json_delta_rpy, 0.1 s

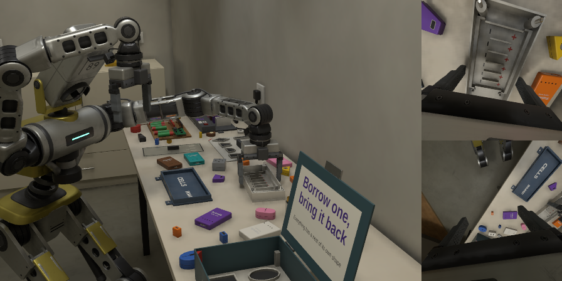R 394 -85 1110, 0 0 -100, 0 100 0, 110. L 588 278 827, 0 0 -100, 80 61 0, 110. Base. Camera 1204 -1078 1430, -48 82 -30, 87 50 -3

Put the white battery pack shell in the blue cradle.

{"left": {"position": {"x": 0.0, "y": -0.1, "z": 0.0}, "rotation": {"roll": 0.2, "pitch": 0.0, "yaw": 0.0}, "grip": 0.77}}
